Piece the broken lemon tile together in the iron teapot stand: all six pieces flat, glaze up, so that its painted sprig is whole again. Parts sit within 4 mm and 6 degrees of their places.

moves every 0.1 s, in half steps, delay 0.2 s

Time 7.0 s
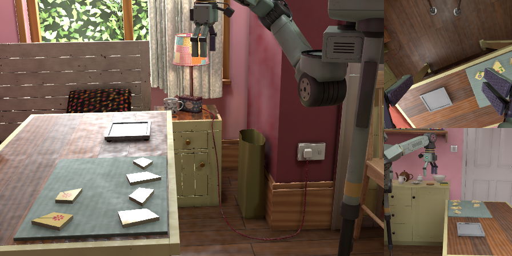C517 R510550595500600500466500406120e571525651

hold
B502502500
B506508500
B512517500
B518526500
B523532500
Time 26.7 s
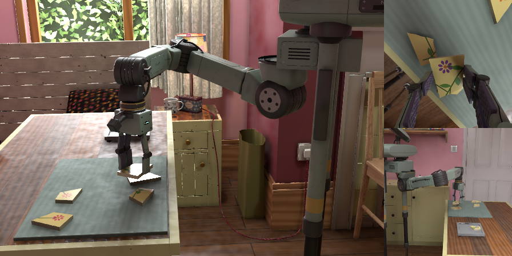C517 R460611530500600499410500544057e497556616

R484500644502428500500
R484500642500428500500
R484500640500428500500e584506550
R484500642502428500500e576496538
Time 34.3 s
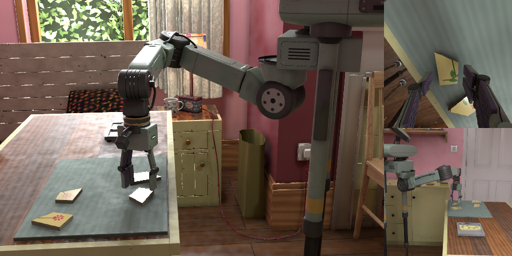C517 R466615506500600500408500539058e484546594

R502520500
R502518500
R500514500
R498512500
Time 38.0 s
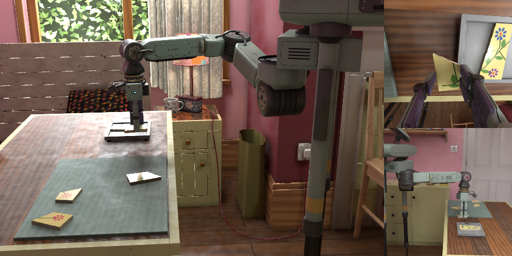C517 R451610618501600506496494600045e538551639

R496518524502508502500
R498518508
R498512502
hold
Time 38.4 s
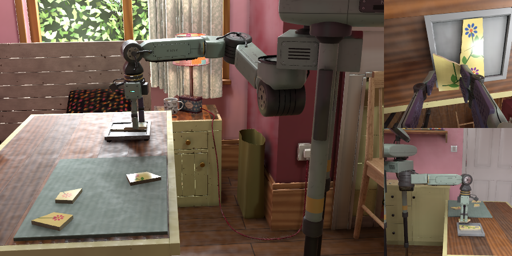C517 R450613627500600507506493600045e538553640

hold
hold
R500502500
R500506500
R500510500
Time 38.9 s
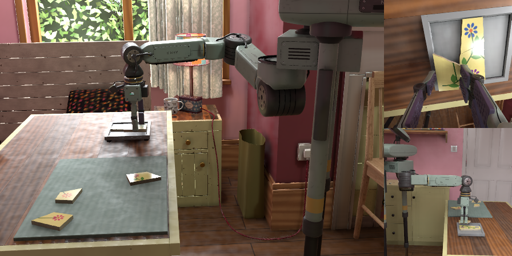C517 R450615627500600507506493600045e538553640

R500512500
R500510500
R498506500
R498504502
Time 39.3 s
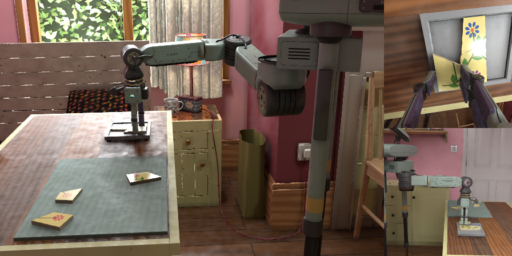C517 R450617627500600507506493600045e538554640

R498506502
R500506500
R500504498
R500502500500500500510
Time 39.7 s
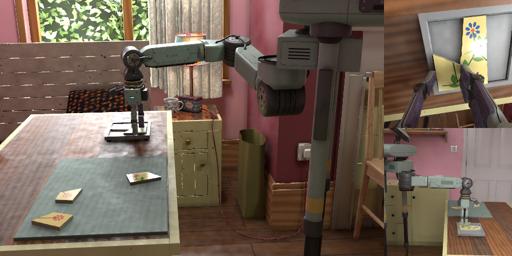C517 R449618628500600507506493600045e538555640

R500502500500500500508
R500500500
hold
hold
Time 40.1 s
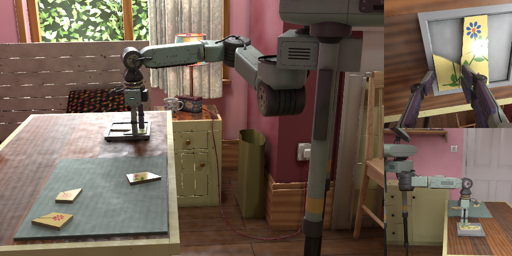C517 R449618628500600507506493600054e538555640

hold
R500492500
R500482500
R500466496
R502458488500498498511
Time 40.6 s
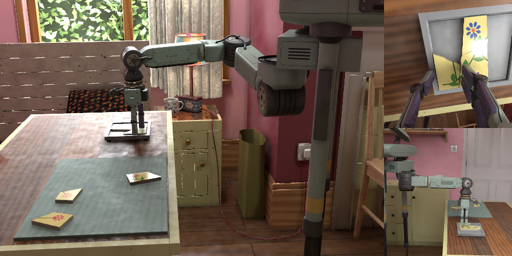C517 R449617627500600507506493600054e538554640

R504462468500496498500
R508476444500494500500
R512488418498490500500
R514496398498488500500
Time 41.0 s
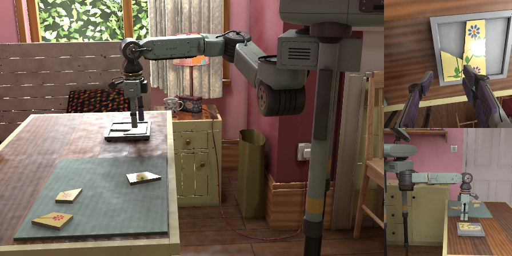C517 R450609621500600507503493600063e538550639

R516502384496486498500
R518504372496486498500
R518502372496486498500
R518500372496486500500
